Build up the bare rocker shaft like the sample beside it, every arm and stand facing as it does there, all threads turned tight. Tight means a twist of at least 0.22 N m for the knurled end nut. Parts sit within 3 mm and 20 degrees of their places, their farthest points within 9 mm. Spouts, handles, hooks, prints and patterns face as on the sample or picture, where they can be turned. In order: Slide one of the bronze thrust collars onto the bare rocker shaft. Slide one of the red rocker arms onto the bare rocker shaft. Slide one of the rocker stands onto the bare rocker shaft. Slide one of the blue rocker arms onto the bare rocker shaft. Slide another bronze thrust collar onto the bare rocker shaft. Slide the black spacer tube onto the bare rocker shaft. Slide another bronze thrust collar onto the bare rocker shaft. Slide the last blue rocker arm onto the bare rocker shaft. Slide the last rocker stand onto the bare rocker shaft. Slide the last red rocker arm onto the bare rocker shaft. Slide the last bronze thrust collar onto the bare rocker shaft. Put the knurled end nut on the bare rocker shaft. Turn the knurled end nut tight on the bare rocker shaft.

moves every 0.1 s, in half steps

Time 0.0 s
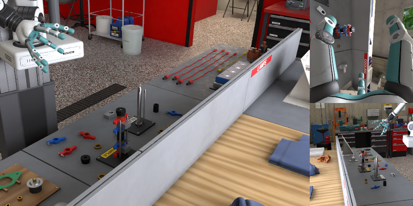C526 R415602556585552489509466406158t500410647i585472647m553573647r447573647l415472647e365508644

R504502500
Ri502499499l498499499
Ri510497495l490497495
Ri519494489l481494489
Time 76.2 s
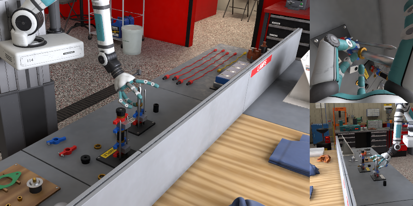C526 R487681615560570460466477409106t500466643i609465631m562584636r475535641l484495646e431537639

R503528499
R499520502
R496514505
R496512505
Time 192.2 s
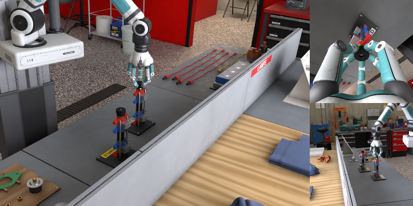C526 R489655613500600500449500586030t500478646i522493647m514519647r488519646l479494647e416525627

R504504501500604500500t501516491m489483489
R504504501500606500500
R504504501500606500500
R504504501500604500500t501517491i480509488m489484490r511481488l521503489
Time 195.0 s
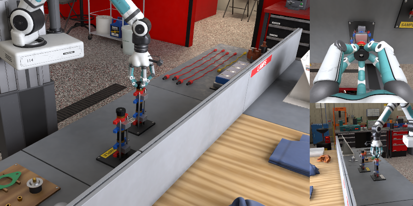C526 R489655613500600500400500495029t500478646i522494647m513519646r487519646l478494647e416525627

R504502501500506500500t501517491
Rt501517491r513481488l520504490
Rt501517491i479509488
R504504500t501513493i484507491m492487492r510486491l515503492
Rt500504498i494502498m497495498r503495498l505501498
R504504500500498500500t500499500i500499500m501500500r499500500l500499500
R504504500500496500500i501500500l500499500
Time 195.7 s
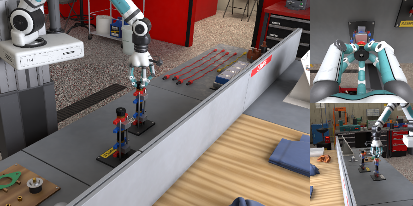C526 R489655613500600500400500496032t500477646i523494647m514520647r487520647l477494647e416525627

R504504501500488500500t500499500i501500500m501500500r500500499l500499500
R502504501500462500500t500499500l499499500
R503504499500434500500t500497499i502499499m501501499r499502499l497499499
R503502499500412500500t500494500i505497499m503504499r496505500l494498499
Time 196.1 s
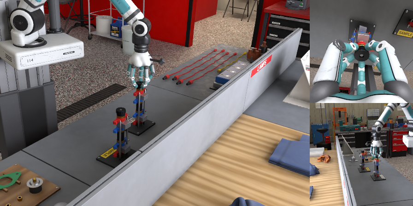C526 R489655614500600500405500468035t500475646i525494647m515521647r486521646l476493647e416525627

R504502500500402500500m503504500r496505500
R504502500499398502500t500497501i503498500m502502500r497503500l497498500
R503502499499396502500
R502502501500396500500r500499500
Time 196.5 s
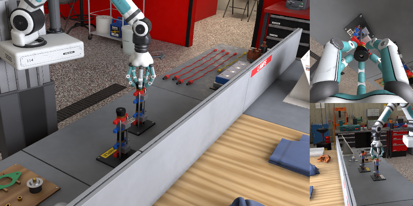C526 R489655613500600500454500411045t500470647i529491646m518524646r482525646l472491646e416525627

R502502501500396500500
R503502499500396500500
R503502499502396501500
R503502499502396501500
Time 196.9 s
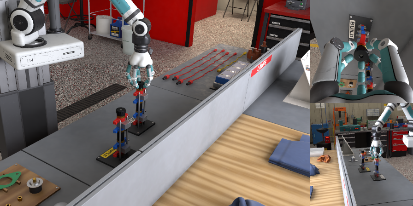C526 R489655613500600500531500405044t500470647i529491646m518524646r482524646l472491646e416525627

R504502500500396500500
R504502501500396500500
R504502501500396500500
R503502499500396500500
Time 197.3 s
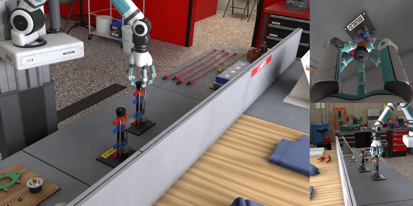C526 R489655614500600501589500455044t500470647i529491646m518524646r482524646l472491646e416525627

R503502499500398500500
R503502499500398500500
R504502501498396499500
R504502501498396499500
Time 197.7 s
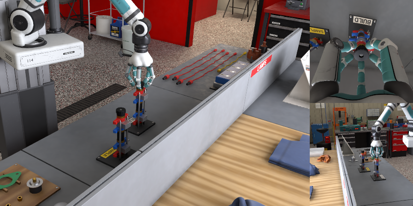C526 R489655613500600500595500531044t500470647i529491646m518524646r482524646l472491646e416525627

R503502499499396502500
R503502499499396502500
R504502500500396500500
R504502501500396500500
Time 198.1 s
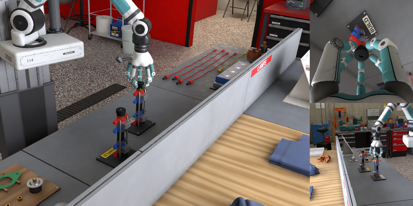C526 R489655613500600500544500590044t500470647i529491646m518524646r482524646l472491646e416525627

R502502501500396500500
R503502499500396500500
R503500499500398500500
R503502499500398500500
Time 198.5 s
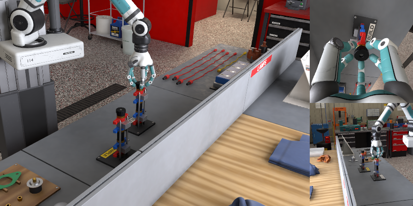C526 R489655613500600500468500595044t500470647i529491646m518524646r482524646l472491646e416525627

R502502501500396500500
R504502500500396500500
R504502500500418500500
R503502499500448500500
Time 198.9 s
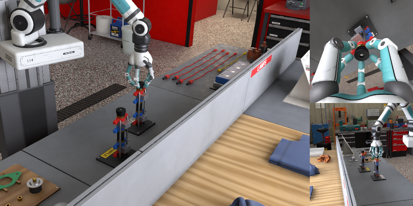C526 R489655613500600500413500550044t500470647i529491646m518524646r482524646l472491646e416525627

R502502501500474500500
hold
hold
hold
hold
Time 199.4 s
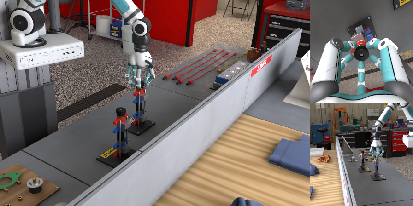C526 R489655613500600500408500539044t500470647i529491646m518524646r482524646l472491646e416524627

Rt500503500i498500500m499499500r501499500l502501500
Rt500505500i496501500m497497500r503497500l504501500
R504502500499504502500t500505500i496501500r503497500
R504502500499512502500t500505500i496501500m497496500r503496500l504502500
R503502499500538500500t500505500i496502500m497496500r502496500l504502500
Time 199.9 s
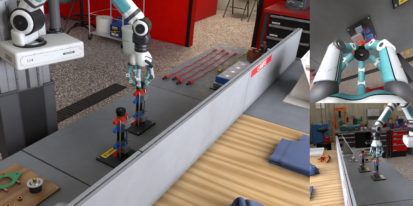C526 R489655613500600500410500543035t500475647i525492646m515521647r485521646l475492646e416525627

R503502499500566500500t500505500i496502500m500499500r502496500l504502500
R502502501500586500500t500500499i495502500m500501500r500499500l502500500
R502504501500598500500t500506497i493502496m495493496r504493496l508502496
R502504501500604500500t500512494i485505492m490486492r509487492l515504492
